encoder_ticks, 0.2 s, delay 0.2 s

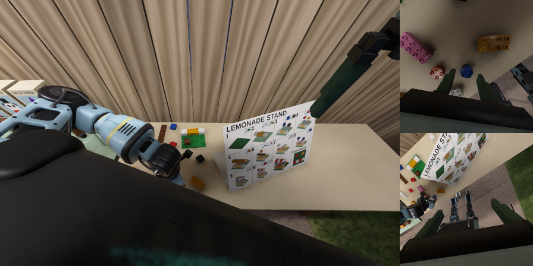R joints 128 33 -64 112 -58 116 -89, 337 -142 1253, 0 0 -100, 0 -100 0, 110. L joints 94 46 -114 135 -122 75 60, 275 178 824, 0 0 -100, -59 -80 0, 50. Torso joints 465. Base. Head 20 52. Camera 146 26 1377, 58 21 -79, 34 -94 0
3505,2427,1325,3328,1388,3364,1031,110,3121,2569,754,3589,654,2896,2729,50,465,0,0,2048,2277,2639

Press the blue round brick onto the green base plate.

3505,2427,1325,3328,1388,3364,1031,110,3099,2555,726,3555,619,2867,2730,50,465,0,0,2048,2276,2639
